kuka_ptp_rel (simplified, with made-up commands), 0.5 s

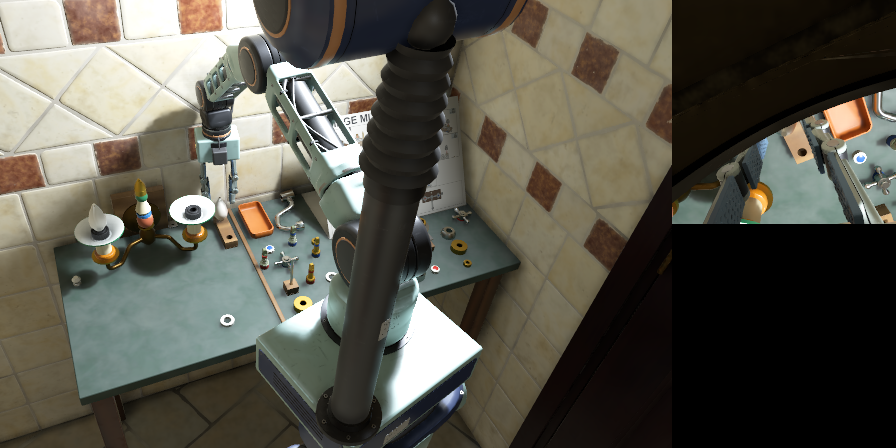R joints 8 64 -2 68 3 47 13, 642 -100 100, 0 0 -100, -41 -91 0, 44. Torso joints 422. Base. Camera -355 473 1049, 53 -52 -67, -64 -76 9

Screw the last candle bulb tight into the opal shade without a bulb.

PTP_REL {A1 0.04, A2 4.34, A3 0.06, A4 -2.11, A5 0.10, A6 -2.24, A7 -0.02}
